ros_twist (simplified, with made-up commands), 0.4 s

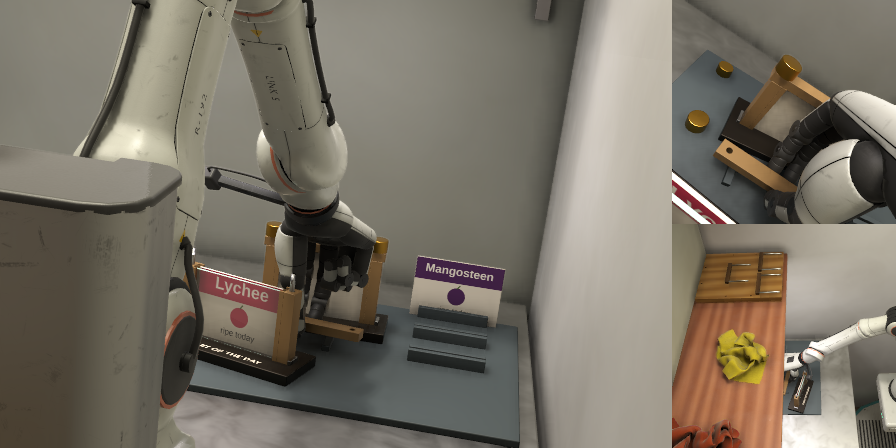R 657 -66 49, 6 -1 -100, 99 -15 6, 16, tips 21 49 176, 34 87 178, 9 86 177, -14 57 87, -30 57 78. Base. Camera -702 -247 563, 96 11 -27, 14 -98 12

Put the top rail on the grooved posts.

twist: {linear: {x: -0.010, y: 0.009, z: 0.160}, angular: {x: 0.00, y: 0.01, z: -0.02}}
gripper: {position: 0.001}
thumb: {thumb_x: 0.000, thumb_y: 0.000, thumb_z: 0.000}
index: {index_x: 0.000, index_y: 0.000, index_z: 0.000}
middle: {middle_x: 0.000, middle_y: 0.000, middle_z: 0.000}
ring: {ring_x: -0.001, ring_y: 0.002, ring_z: -0.010}
little: {little_x: -0.002, little_y: 0.004, little_z: -0.010}
cmd_vel: {linear: {x: 0.000, y: 0.000}, angular: {z: 0.000}}
